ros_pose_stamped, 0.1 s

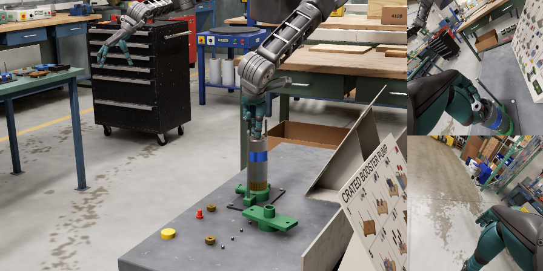R 612 -174 291, 0 0 -100, 100 0 0, 96, tips 15 -12 123, 21 106 124, 4 106 125, -13 107 122. L 290 629 210, 0 0 -100, 22 97 0, 26, tips 16 -26 125, 23 -67 125, 7 -67 126, -10 -40 66. Base. Camera 772 2032 663, -22 -93 -30, -97 23 -2
right_pose: {position: {x: 0.6121, y: -0.1737, z: 0.2906}, orientation: {x: -0.707, y: -0.707, z: 0.000, w: 0.001}}
right_gripper: {position: 0.0960}
right_thumb: {thumb_x: 0.0150, thumb_y: -0.0120, thumb_z: 0.1231}
right_index: {index_x: 0.0211, index_y: 0.1056, index_z: 0.1242}
right_middle: {middle_x: 0.0040, middle_y: 0.1063, middle_z: 0.1253}
right_ring: {ring_x: -0.0125, ring_y: 0.1067, ring_z: 0.1216}
left_pose: {position: {x: 0.2903, y: 0.6291, z: 0.2105}, orientation: {x: 0.113, y: 0.994, z: 0.001, w: 0.000}}
left_gripper: {position: 0.0258}
left_thumb: {thumb_x: 0.0156, thumb_y: -0.0262, thumb_z: 0.1249}
left_index: {index_x: 0.0234, index_y: -0.0670, index_z: 0.1254}
left_middle: {middle_x: 0.0066, middle_y: -0.0670, middle_z: 0.1258}
left_ring: {ring_x: -0.0098, ring_y: -0.0399, ring_z: 0.0658}
base: {forward: 0.0000, left: 0.0000, turn_left: 0.000}

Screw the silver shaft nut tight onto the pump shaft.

right_pose: {position: {x: 0.6124, y: -0.1735, z: 0.2906}, orientation: {x: -0.707, y: -0.707, z: 0.000, w: 0.000}}
left_pose: {position: {x: 0.2896, y: 0.6288, z: 0.2107}, orientation: {x: -0.122, y: 0.993, z: 0.001, w: 0.000}}
left_gripper: {position: 0.0260}
left_thumb: {thumb_x: 0.0157, thumb_y: -0.0259, thumb_z: 0.1249}
left_ring: {ring_x: -0.0098, ring_y: -0.0399, ring_z: 0.0659}
